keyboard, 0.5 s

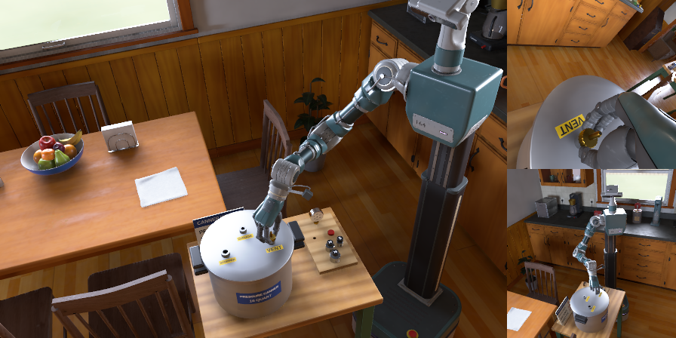R -40 1127 1023, 0 100 -1, -68 0 -74, 19, tips 15 31 124, 25 65 126, 5 64 125, -10 41 59, -21 39 54. Base. Camera 2089, -6 63 77, 100 9 0

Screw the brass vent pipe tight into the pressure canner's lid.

> a1 e60 l1 x15 thumb 1 -1 1 index -1 2 0 middle 0 3 2 ring 0 0 -2 little 0 1 -1
